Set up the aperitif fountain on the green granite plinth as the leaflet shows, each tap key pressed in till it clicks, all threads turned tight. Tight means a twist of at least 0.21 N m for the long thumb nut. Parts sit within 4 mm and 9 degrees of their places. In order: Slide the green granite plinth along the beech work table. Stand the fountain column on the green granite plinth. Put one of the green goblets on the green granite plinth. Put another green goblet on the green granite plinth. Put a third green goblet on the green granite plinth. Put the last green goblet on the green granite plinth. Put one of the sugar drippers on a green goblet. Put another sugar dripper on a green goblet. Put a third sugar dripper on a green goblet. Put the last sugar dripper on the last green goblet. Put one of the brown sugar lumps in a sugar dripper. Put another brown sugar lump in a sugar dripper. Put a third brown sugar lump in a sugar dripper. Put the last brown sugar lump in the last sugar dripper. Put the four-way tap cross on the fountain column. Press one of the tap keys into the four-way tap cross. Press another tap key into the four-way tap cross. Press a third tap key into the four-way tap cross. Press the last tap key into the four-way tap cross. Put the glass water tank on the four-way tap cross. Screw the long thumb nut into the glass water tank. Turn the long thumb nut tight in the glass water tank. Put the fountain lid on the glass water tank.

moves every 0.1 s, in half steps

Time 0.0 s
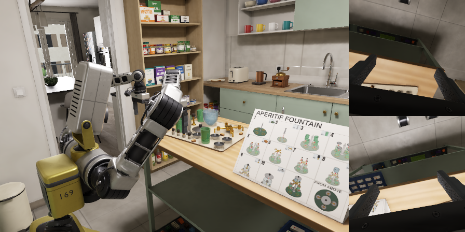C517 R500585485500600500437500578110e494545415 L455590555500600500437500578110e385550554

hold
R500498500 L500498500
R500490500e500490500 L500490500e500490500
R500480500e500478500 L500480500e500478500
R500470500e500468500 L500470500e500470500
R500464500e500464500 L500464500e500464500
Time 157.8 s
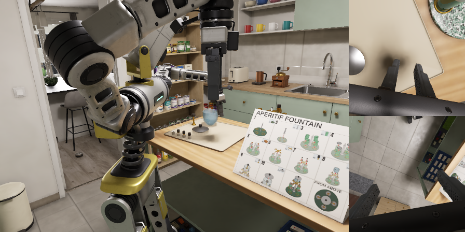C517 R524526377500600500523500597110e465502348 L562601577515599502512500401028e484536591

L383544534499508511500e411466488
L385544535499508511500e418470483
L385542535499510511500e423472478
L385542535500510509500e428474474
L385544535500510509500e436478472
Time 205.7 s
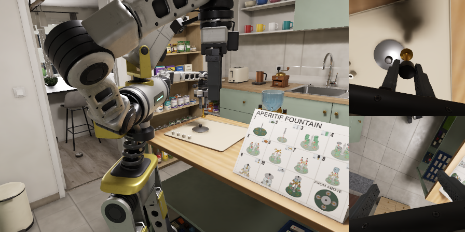C517 R524526377500600500523500597110e465502348 L547604635500600500593500536027e489543592

L505496496500496500500
hold
hold
L500500500 B500500496
B500500484
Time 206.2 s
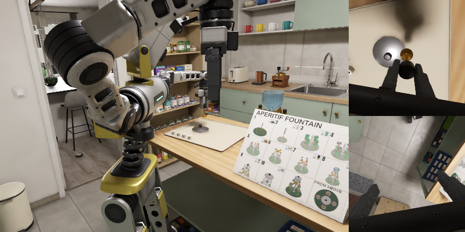C517 R524526377500600500523500597110e464502348 L549603633500600500592500539027e490543591

B500500468
R499500497 L502498496 B500500453
L504498497 B500500442
R498500499 B500500435
R498500499 L501500498 B500500433
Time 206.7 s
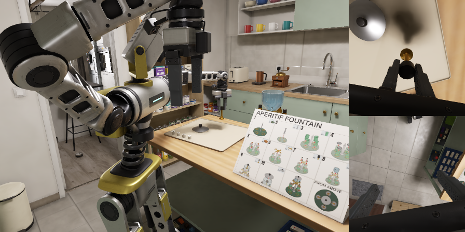C517 R506526366500600500541500591110e443502349 L579603614500600500598500521027e513543584

B500500435
B500500442
L500500502 B500500453
B500500468
R502500502 L497500504 B500500485
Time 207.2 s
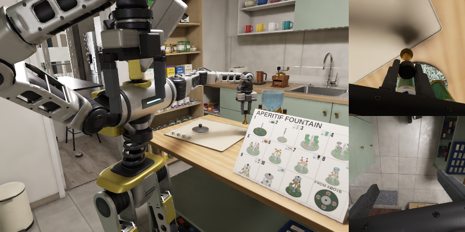C517 R485526359500600500558500581110e420502355 L606603587500600500600500501027e535543571

hold
hold
R502500500
L500498500
hold
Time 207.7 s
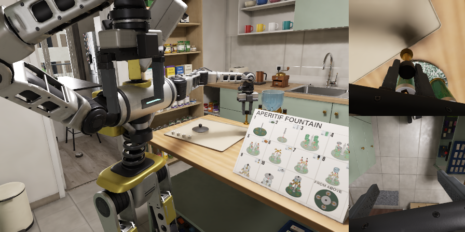C517 R485526359500600500558500581110e420502355 L606603587500600500600500501027e536543571

hold
L502470502505500494500
L504436502509498487500
L506406499512496483500
L513390495514496481500
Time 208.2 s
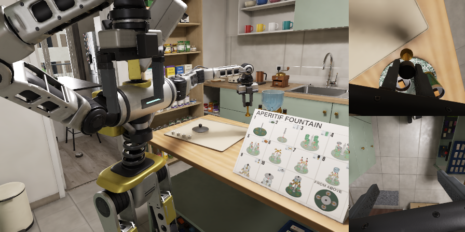C517 R485526359500600500558500581110e420502355 L607588587510599508599489502027e531542573

L525386489512490483500e506496497
L537390478507482487500e540502482
L550398465503474492500e573506462
L559412456498468496500
L553438457494470497500
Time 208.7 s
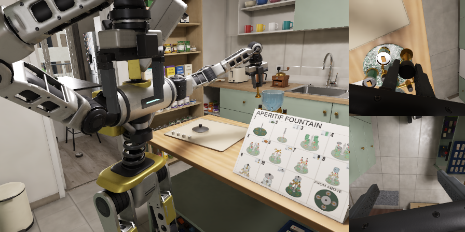C517 R485526359500600500558500581110e419502355 L619560579517598514595480523027e545542565

L540462464494476499500
L533470469494480499500
L532470469494482499500e550478449
L535462460492476499500e540458448
L539446442490466499500e537438434
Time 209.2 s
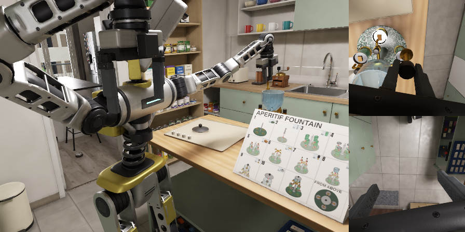C517 R485526359500600500558500581110e420502355 L629551569514598510587483545027e560536550

L533438435490464497500e531434433
L514452441492472497500e510452467
L497468453494480497500e490474503
L490476461494484497500e482482516
L488478459494484499500e483480512
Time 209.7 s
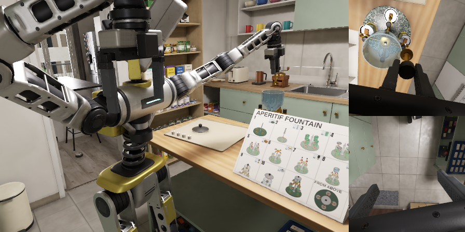C517 R485526359500600500558500581110e420502355 L631540555515599508574484565027e562524544

L483500450492482501500e485494523
L476536443491480507500e480518534
L475576455491484513500e488538535
L483604474490492517500e493546527
L491602489492498517500e492538519
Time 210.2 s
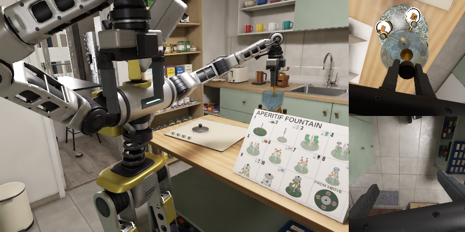C517 R485526359500600500558500581110e420502355 L626556544504600502565496576027e558530551

L496578498495500511500
L498546500497500506500
L498518500
hold
hold
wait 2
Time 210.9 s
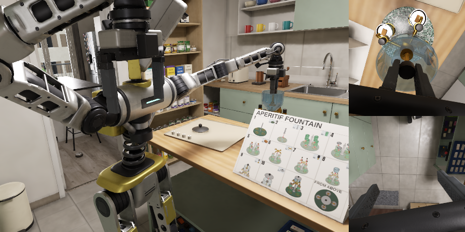C517 R485526359500600500558500581110e419502355 L625565544500600500565500576027e558534553

hold
L500498502
hold
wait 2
L498502500
L498508500
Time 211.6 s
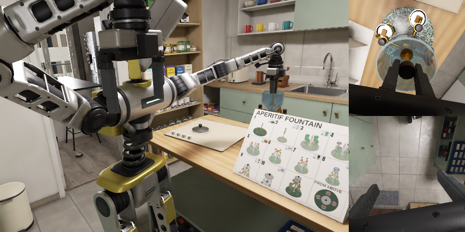C517 R485526359500600500558500581110e419502355 L625565544500600500566499576027e558534553

L498510502
L500510502502500500500
L500510500
L500512500
L500512500
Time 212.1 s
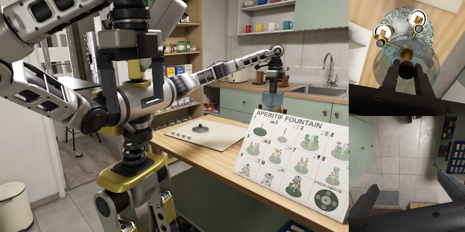C517 R484526359500600500558500581110e419501355 L625567544501600502565498576027e557535554

L500500500
hold
hold
hold
hold
hold
